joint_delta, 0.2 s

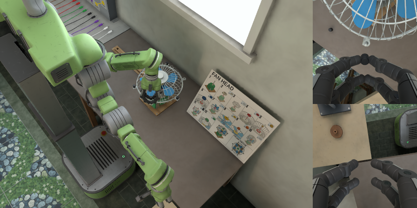R joints 98 2 87 27 114 155 -66, 15 -662 268, 0 0 -100, 13 99 0, 20, tips 19 -18 146, 18 18 147, -18 19 147, -18 -18 147. L joints -61 21 48 48 78 -156 -93, 295 -284 236, -14 -10 -99, 68 -73 -2, 9, tips 19 12 146, 18 -13 146, -18 -6 143, -18 6 143. Torso joints 792. Base. Camera -165 -854 1350, 35 40 -84, 75 -66 0

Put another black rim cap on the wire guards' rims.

R500501500499500500500501t500501500i500500500m500499499r500500499 L516503461528525494386491t500487495i500519492m500511495r500489494 T499 B500500500
